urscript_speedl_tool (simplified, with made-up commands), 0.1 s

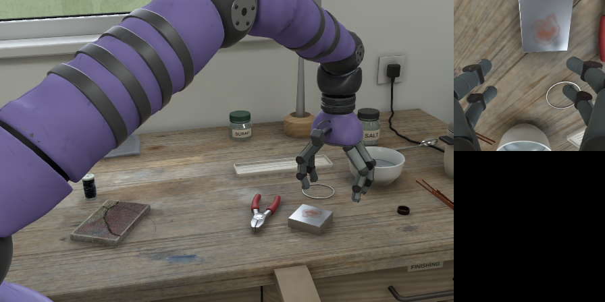R 187 409 814, 0 100 0, -82 0 57, 84, tips 18 -50 147, 18 50 146, -18 50 146, -18 -50 146. Camera 474, -2 38 93, 100 4 0

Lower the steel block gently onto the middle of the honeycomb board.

speedl(in_tool([0.000, 0.000, 0.000, 0.00, 0.00, 0.00]), a=5)
rq_move(86)
set_thumb([0.000, 0.000, 0.000])
set_index([0.000, 0.000, 0.000])
set_middle([0.000, 0.000, 0.000])
set_ring([0.000, 0.000, 0.000])
